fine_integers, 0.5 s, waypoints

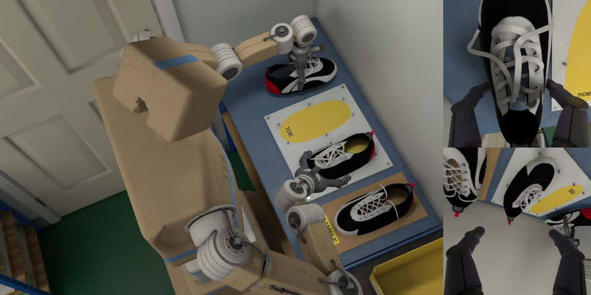R 387 -73 194, 67 38 -64, -49 87 0, 115, tips 0 -66 146, 0 65 147. L 471 327 61, -10 2 -99, -16 -99 0, 94, tips 0 57 146, 0 -54 147. Base. Camera 51 -580 1660, 5 43 -90, 92 -37 -12
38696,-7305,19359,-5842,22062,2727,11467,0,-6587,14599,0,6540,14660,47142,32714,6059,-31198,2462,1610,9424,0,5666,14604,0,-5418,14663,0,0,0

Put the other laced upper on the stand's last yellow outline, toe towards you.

38711,-7328,19428,-5690,22103,2639,11529,0,-6647,14606,0,6605,14647,46576,30200,7447,-27685,13755,1453,8022,0,4104,14659,0,-3186,14588,11,1,0
